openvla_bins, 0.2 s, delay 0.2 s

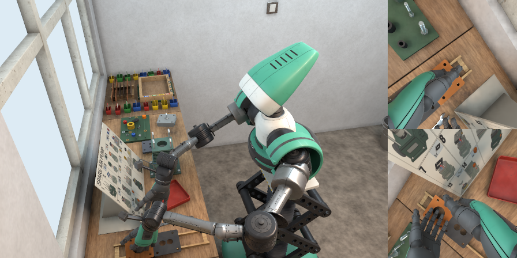R -155 330 1197, -6 91 -41, -30 37 88, 10, tips 69 88 86, 29 109 120, 6 117 127, -19 110 121, -41 93 104. L -211 377 1213, -33 2 94, 12 -99 6, 10, tips 69 -88 87, 29 -110 120, 5 -116 127, -19 -110 121, -41 -93 105. Base. Camera 1057, -4 -83 -56

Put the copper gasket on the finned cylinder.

128 128 128 128 128 128 27 128 128 128 128 128 128 128 128 128 128 128 128 128 128 128 145 126 130 128 128 128 27 128 128 128 128 128 128 128 128 128 128 128 128 128 128 128 128 128 128
